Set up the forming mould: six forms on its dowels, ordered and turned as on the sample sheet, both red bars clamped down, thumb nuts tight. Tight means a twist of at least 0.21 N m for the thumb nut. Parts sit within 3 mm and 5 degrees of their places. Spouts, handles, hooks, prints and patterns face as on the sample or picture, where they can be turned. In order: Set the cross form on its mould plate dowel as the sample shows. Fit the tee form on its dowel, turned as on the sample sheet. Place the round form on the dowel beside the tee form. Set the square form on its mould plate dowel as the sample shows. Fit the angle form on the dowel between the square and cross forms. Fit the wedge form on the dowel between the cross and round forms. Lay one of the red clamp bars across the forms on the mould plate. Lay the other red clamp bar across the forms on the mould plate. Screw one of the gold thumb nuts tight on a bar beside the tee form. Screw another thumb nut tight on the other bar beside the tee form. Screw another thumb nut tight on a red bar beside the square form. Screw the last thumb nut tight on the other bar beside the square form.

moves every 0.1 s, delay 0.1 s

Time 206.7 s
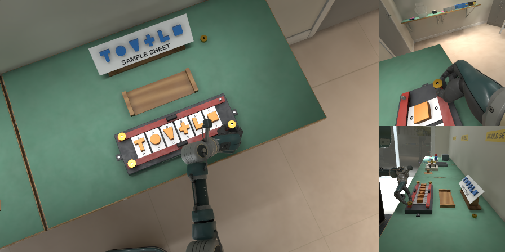C574 R538852353513571569598500481011t513528623i515565625m506545562r490543556l478542551e513821242

R499489501t501494500i500505500m500500502r500499501l500499501
R499482500t502487501i500513500m500499506r500499502
R499474499t501489501i500514500m500498507r500498506l501498505
R499471498i500508500m500499507r500499504l501499504
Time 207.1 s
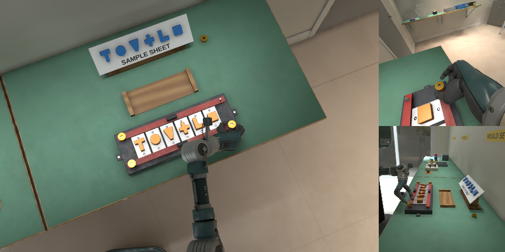C574 R538846353513571569598500481028t515517624i515577625m506543568r490541558l478540553e514820243

R499472499i500501500m500500506l501498504e507493503
R499477499r500498503l501499503
R499486499r500498503
Rr500499503
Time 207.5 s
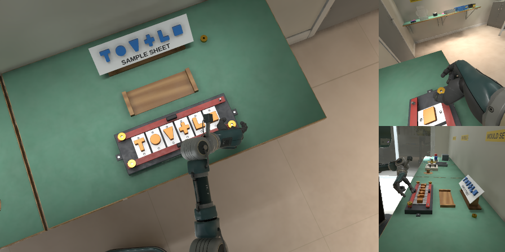C574 R538838353513571569598500481031t515515624i515578625m506543574r490540563l479538557e516818244

Rl500500501
R500499499l500500501
Rr500501501
Rr500501501l500501501
Rr500501501
R500499499
hold
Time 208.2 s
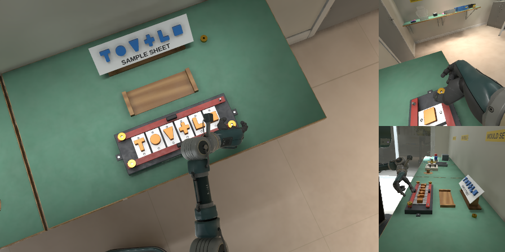C574 R538837353513571569598500481031t515515624i515578625m506543574r490540566l478539560e516818244

hold
hold
B501498500
B504494500
B508487500
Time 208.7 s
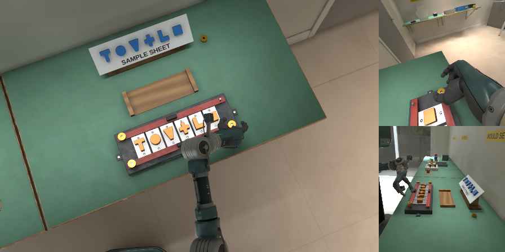C574 R538837353513571569598500481031t515515624i515578625m506543574r490540566l478539560e516818244

B513480500
B517472500
B520466500
B523461500
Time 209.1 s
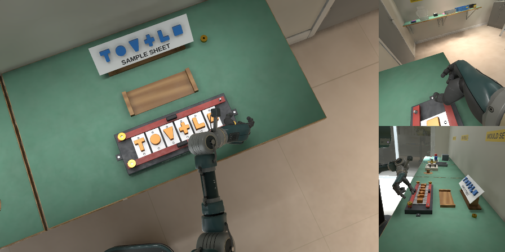C574 R547837360513571569598500481031t515515624i515578625m506543574r490540566l478539560e526818252

B527457499
B530453499
B531450500
B532447500
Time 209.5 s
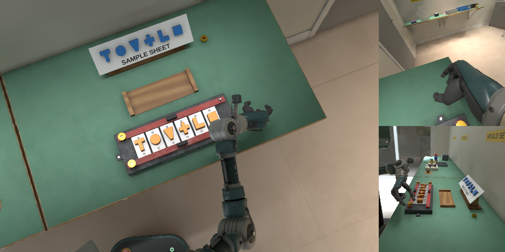C574 R562837370514571569598500481031t515515624i515578625m506543574r490540566l478539560e539818261

B533446500
B533446499
B533447499
B532448499
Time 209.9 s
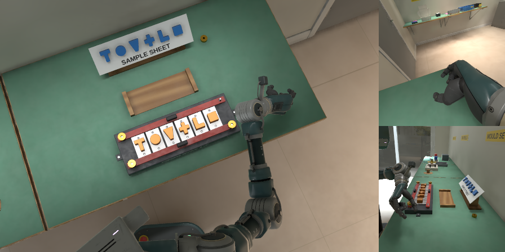C574 R586837387514571569598500480031t515515624i515578625m506543574r490540566l478539560e566818280

B530451500
B527455500
B525459500
B522464500
